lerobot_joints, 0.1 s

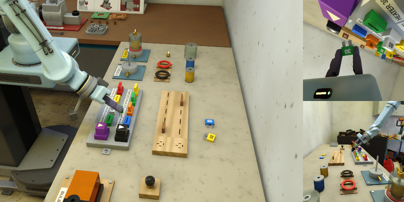R joints 69 44 28 114 -77 -23 -6, 509 -340 94, 73 6 -68, -51 71 -49, 27. Torso joints 507. Camera 709 -975 620, -11 79 -61, 99 14 0
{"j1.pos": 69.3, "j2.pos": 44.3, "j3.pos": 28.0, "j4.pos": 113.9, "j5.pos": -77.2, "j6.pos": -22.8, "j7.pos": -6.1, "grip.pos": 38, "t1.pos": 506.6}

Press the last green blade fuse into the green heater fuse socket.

{"j1.pos": 70.9, "j2.pos": 44.3, "j3.pos": 29.2, "j4.pos": 116.2, "j5.pos": -71.2, "j6.pos": -23.0, "j7.pos": -3.8, "grip.pos": 0, "t1.pos": 506.6}
